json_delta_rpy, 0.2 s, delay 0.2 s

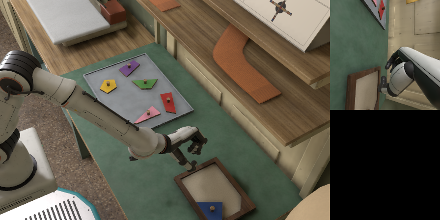R 674 -304 879, 48 -49 -73, 71 70 0, 16, tips 24 40 154, 24 93 156, 9 61 105, -14 57 93, -31 55 84. Camera 197 -930 1980, 32 60 -73, 88 -47 0

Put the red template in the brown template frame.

{"arm": {"position": {"x": 9.4, "y": 43.1, "z": -0.2}, "rotation": {"roll": -0.1, "pitch": 0.2, "yaw": -1.7}}}
